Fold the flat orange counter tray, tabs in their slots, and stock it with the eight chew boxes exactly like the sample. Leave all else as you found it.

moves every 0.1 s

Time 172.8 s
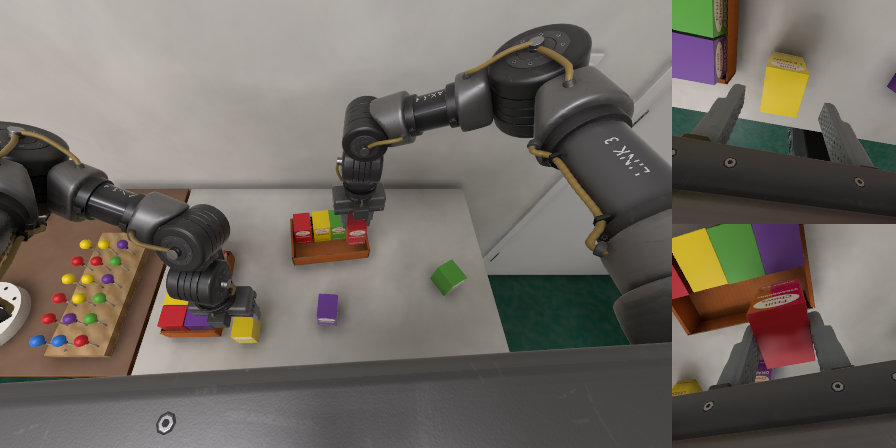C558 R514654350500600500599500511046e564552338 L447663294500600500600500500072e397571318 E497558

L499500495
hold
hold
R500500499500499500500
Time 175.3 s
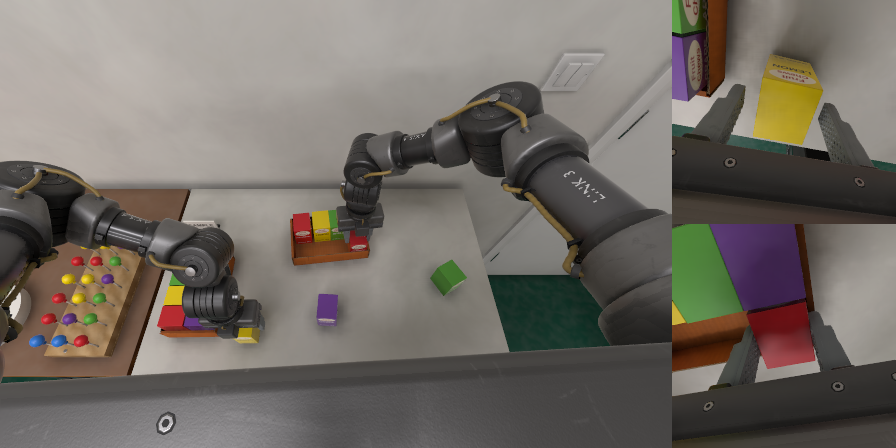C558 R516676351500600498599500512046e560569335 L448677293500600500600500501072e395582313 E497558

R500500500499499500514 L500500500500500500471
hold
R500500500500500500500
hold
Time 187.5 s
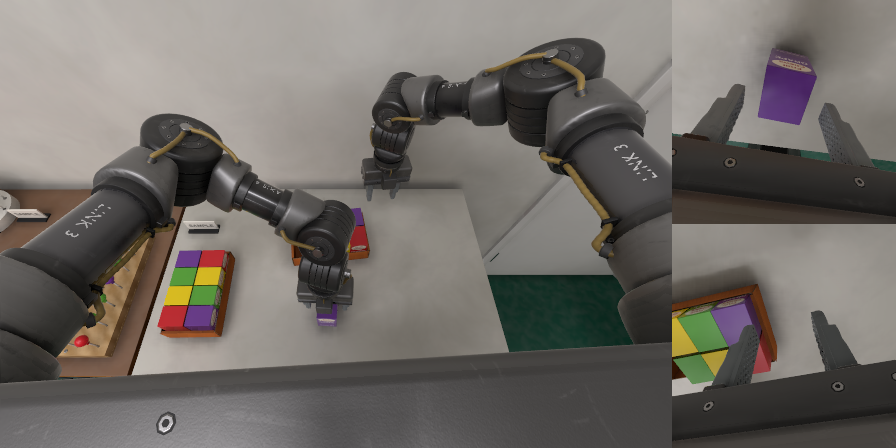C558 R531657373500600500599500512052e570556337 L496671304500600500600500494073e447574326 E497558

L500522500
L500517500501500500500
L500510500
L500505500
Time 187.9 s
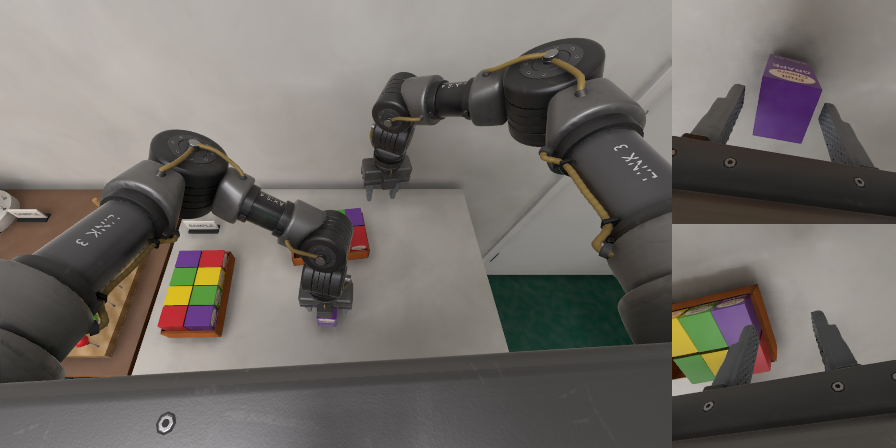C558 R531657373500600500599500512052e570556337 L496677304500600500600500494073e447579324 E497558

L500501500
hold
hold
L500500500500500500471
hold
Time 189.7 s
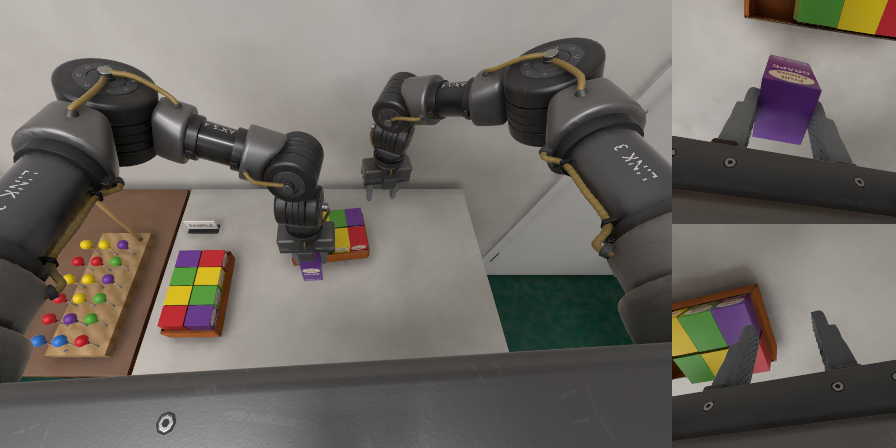C558 R531657373500600500599500512052e570556338 L486653327502600501600498504046e432558330 E497558

L477502554500492499500e478495499
L480506546500494499500
L485506535
L492504521
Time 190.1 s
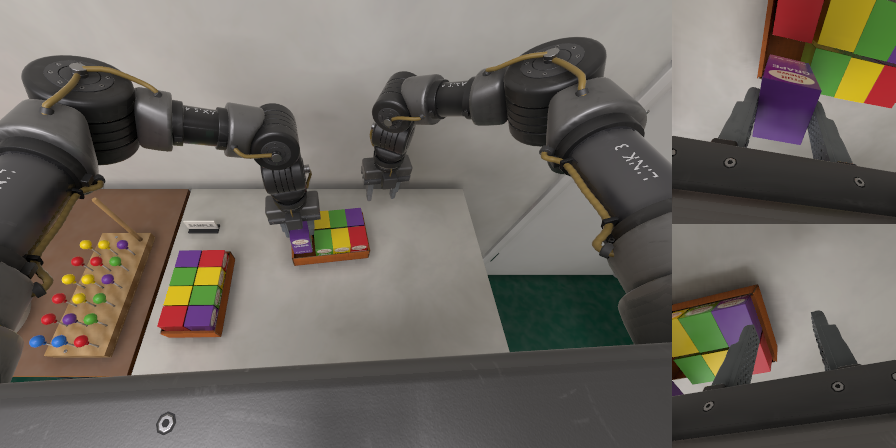C558 R531657373500600500599500512052e571556337 L479654344503600500599497511046e425556329 E497558

L497502508
L499500501501499500500
hold
hold
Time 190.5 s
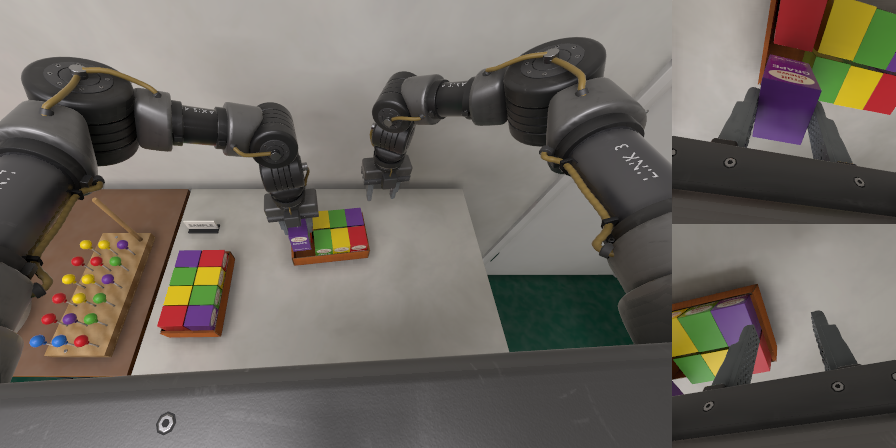C558 R531657373500600500599500512052e570556337 L478655345503600501599497512046e425557329 E497558

L500502501500500499500
L501505501
L501509501499500499500
L500512501499500499500
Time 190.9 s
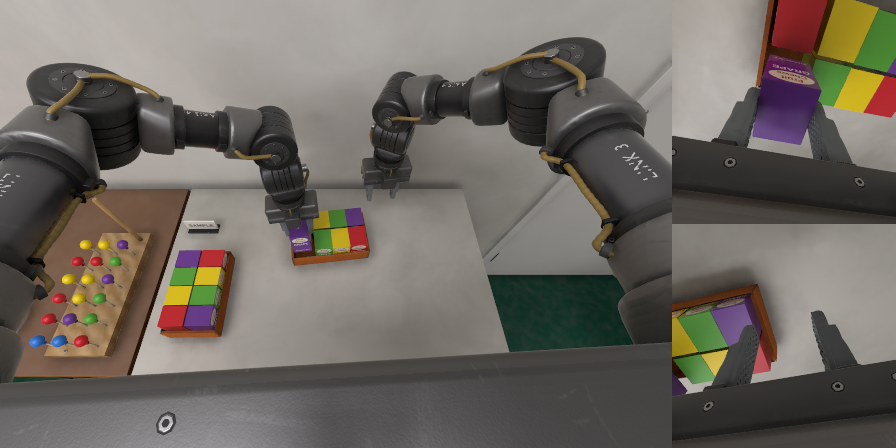C558 R531657373500600500599500512052e570556337 L478657346505600500599495512046e425558329 E497558

L500511503500500498500
L500510504501500497500
L500510504501500497500
L500510503500500497500
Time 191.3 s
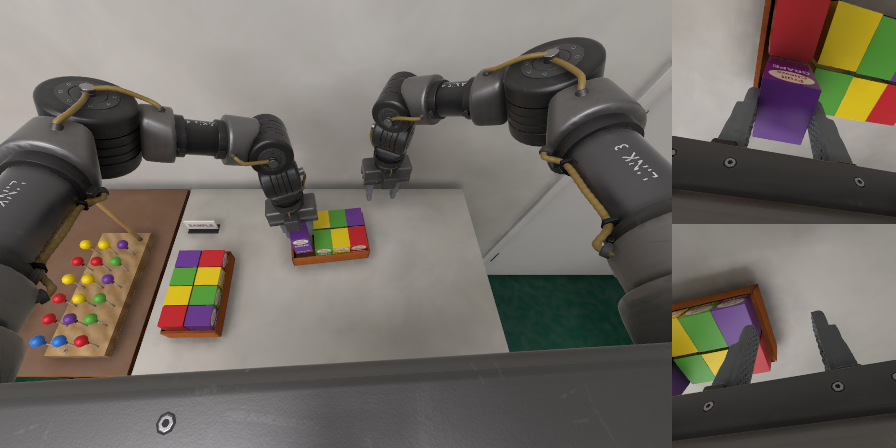C558 R531657373500600500599500512052e570556337 L478662347508600501599492512046e423562328 E497558

L500511501500500497500
L499513499500500497500
L498514499501500497500
L496513498501500497500
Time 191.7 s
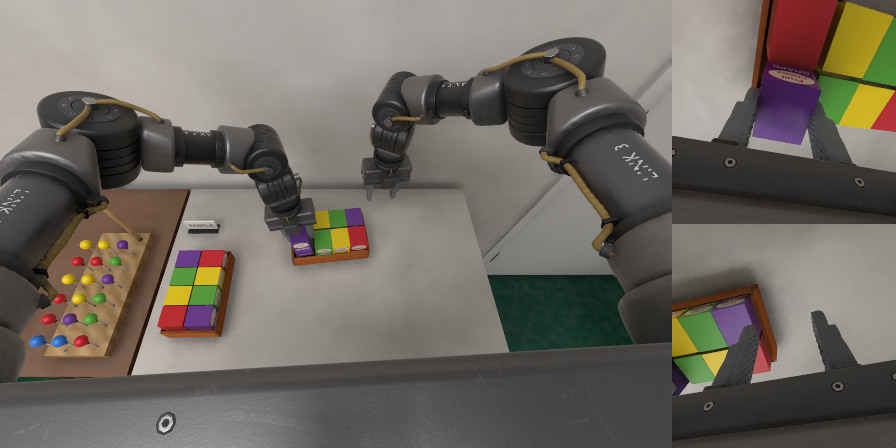C558 R531657373500600500599500512052e570556337 L478667347512599501599488512046e421566327 E497558

L497514498
L499514498500500499500
L502514499
L502513500
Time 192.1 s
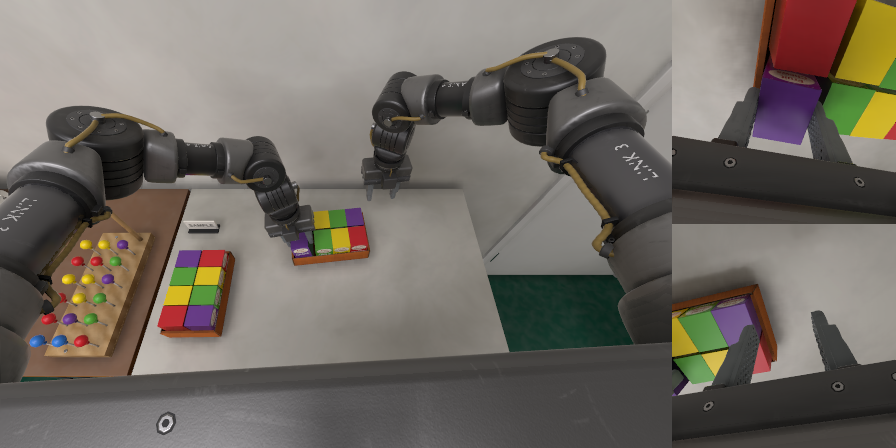C558 R531657373500600500599500512052e570556337 L478673347514599501598486512046e420571326 E497558

L502510500
L501508500
L500505500
hold
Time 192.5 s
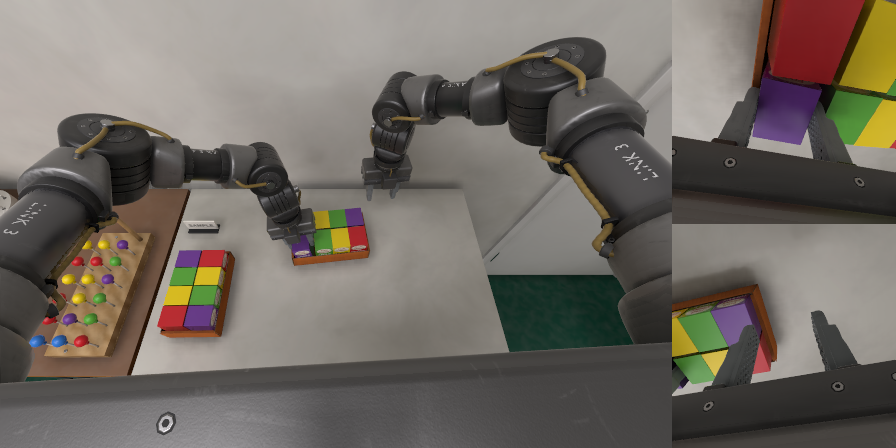C558 R531657373500600500599500512052e570556337 L478676347514599501598486512046e422573326 E497558

hold
R500500500500500500518 L500500500500500500504
hold
hold
hold
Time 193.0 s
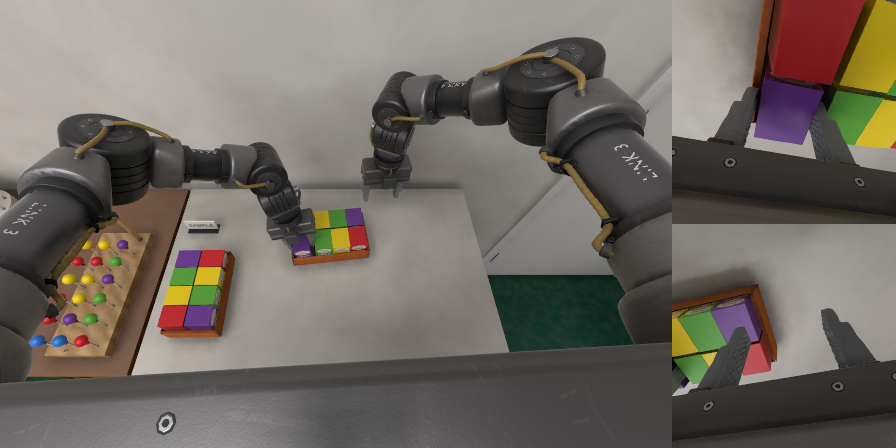C558 R531657373500600500599500512070e570556337 L478676347514599501598486512050e422573326 E497558

R502499500 L501497500
R511495502 L501485500
R522490505 L499474499
R533484507 L493475498e488480503
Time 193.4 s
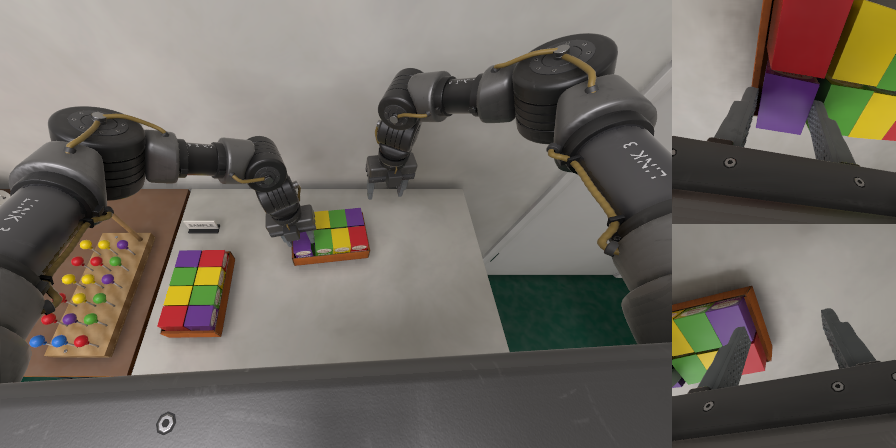C558 R535655373500600500599500512070e574554337 L478671347514599501598486512050e420570326 E497558

R539482508 L485482496500500501500
R536483508 L472482493499500503500
R528488506 L462476491499500504500
R515492504 L455473490499500505500
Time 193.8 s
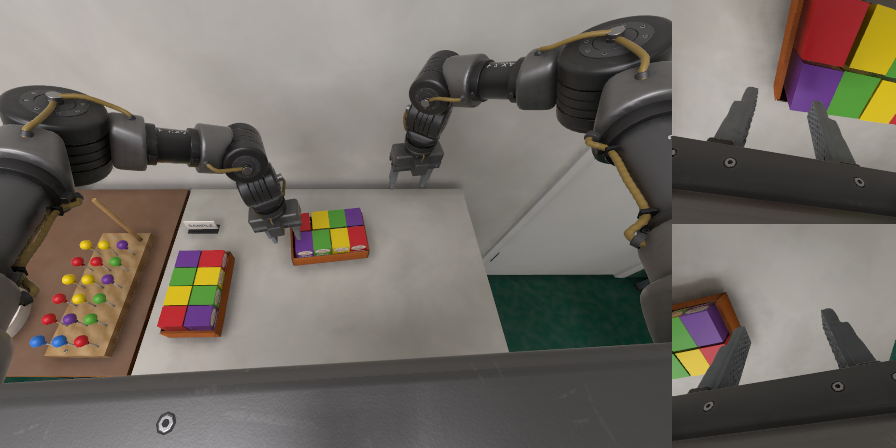C558 R549649377500600500599500512070e584549336 L468662345510599501599490512050e411562326 E497558

R505497501 L454473489499500507500
L455473489499500507500
L459474491499500505500
L468480493499500503500
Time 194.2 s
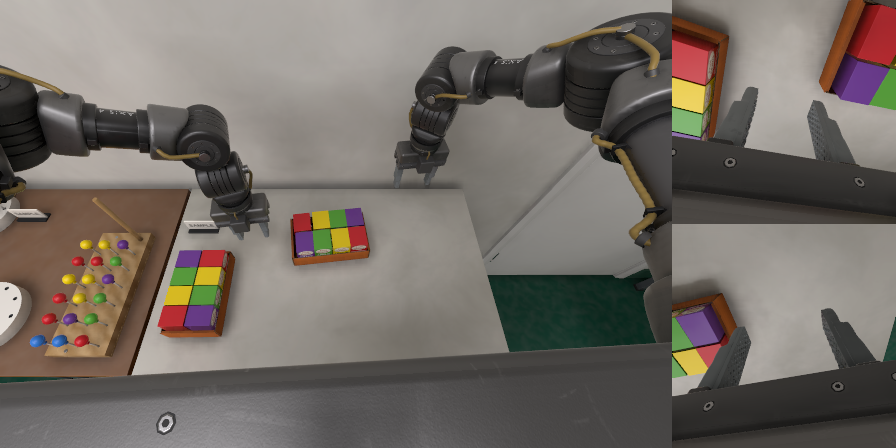C558 R551648377500600500599500512070e585549336 L450651340502600500599498512050e398552323 E497558

L478487495499500502500e485485494
L489494497
L496497499500500501500
hold
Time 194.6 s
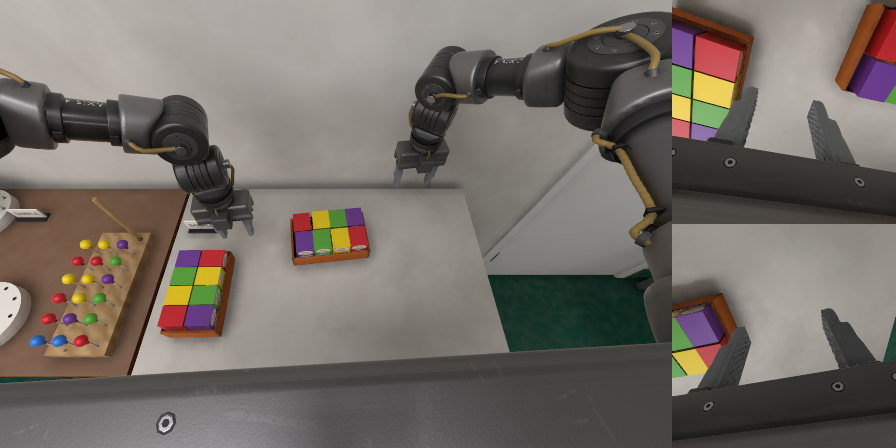C558 R551648377500600500599500512070e585548336 L444648339501600500599499512050e394548321 E497558

hold
hold
hold
hold
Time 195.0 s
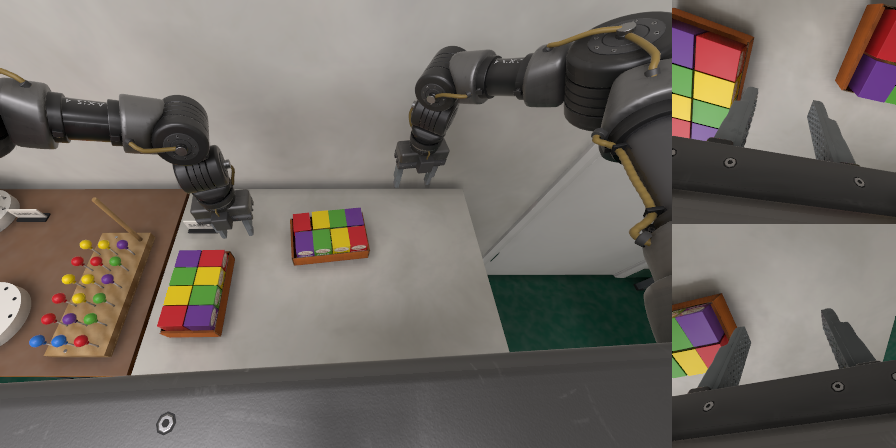C558 R551648377500600500599500512070e585548336 L444648339500600500599500512050e394548321 E497558

hold
hold
hold
hold
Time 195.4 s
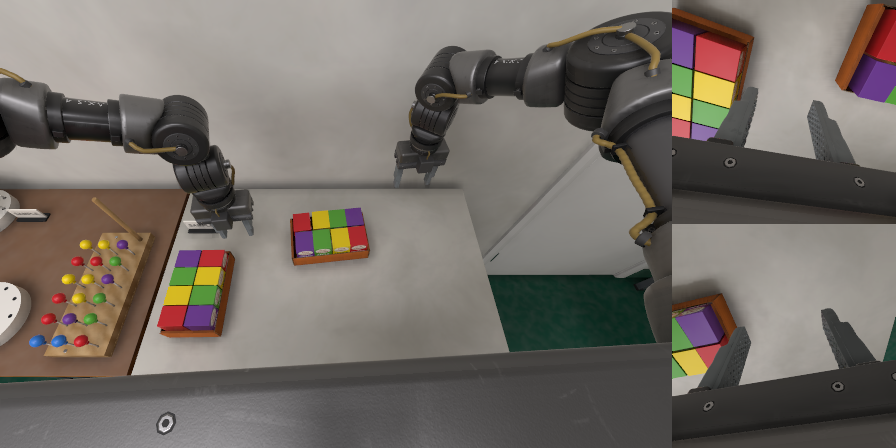C558 R551648377500600500599500512070e585548336 L444648339500600500599500512050e394548321 E497558

hold
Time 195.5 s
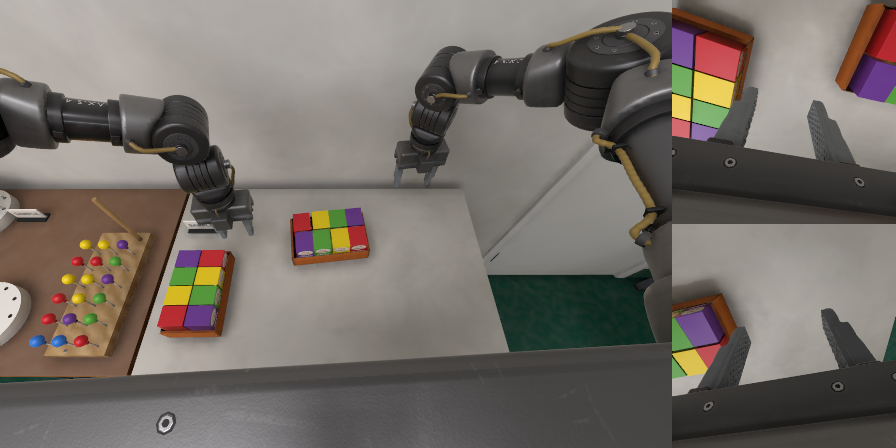C558 R551648377500600500599500512070e585548336 L444648339500600500599500512050e394548321 E497558

hold
hold
hold
hold
L500500500
done
